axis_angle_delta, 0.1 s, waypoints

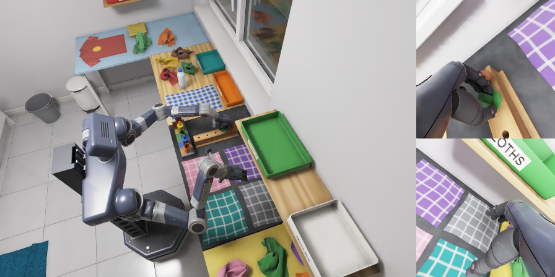R 558 -193 273, 0 0 -100, 100 0 0, 96, tips 15 -12 123, 21 106 124, 4 106 125, -13 107 122, -28 104 102. L 668 238 84, 0 0 -100, -100 0 0, 20, tips 15 -28 124, 24 -62 126, 6 -62 125, -10 -40 66, -22 -39 59. Base. Camera 361 -652 1338, 12 56 -82, 95 -29 -6

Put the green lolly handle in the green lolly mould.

right position: 0.0 0.0 0.0; rotation: 0.21 -0.98 0.04 0.1
left position: 0.0 0.0 0.0; gripper: 0.0; thumb: 0.0 -0.6 0.0; index: 0.0 1.0 0.0; middle: 0.0 0.8 0.0; ring: 0.0 -0.1 -0.1; little: 0.0 0.0 0.0
base: 0.0 0.0 0.0
